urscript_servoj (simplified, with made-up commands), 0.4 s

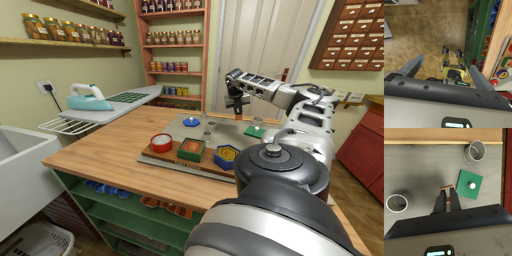R joints 74 107 -69 78 -111 94 36, 194 -742 112, -16 -38 -91, -89 -34 30, 10. L joints 167 10 -147 58 -18 115 -156, 366 170 456, 0 0 -100, 0 -100 0, 110. Torso joints 461. Base. Head -59 30. Camera 86 -78 385, 44 -75 -49, -86 -51 0
right: servoj([1.2871, 1.8744, -1.1965, 1.3669, -1.9313, 1.6382, 0.6308])
right: rq_move(231)
left: servoj([2.9136, 0.1822, -2.5589, 1.0120, -0.3055, 2.0138, -2.7262])
left: rq_move(0)
set_torso([0.461])
set_base([0.000, 0.000, 0.0000])
set_head([-1.0340, 0.5169])

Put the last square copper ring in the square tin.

right: servoj([1.3391, 1.8763, -1.1743, 1.7382, -1.8819, 1.8477, 0.9977])
right: rq_move(227)
left: servoj([2.9160, 0.1848, -2.5591, 1.0203, -0.3055, 2.0083, -2.7249])
set_torso([0.463])
set_base([0.000, 0.000, -0.0003])
set_head([-1.0326, 0.5166])
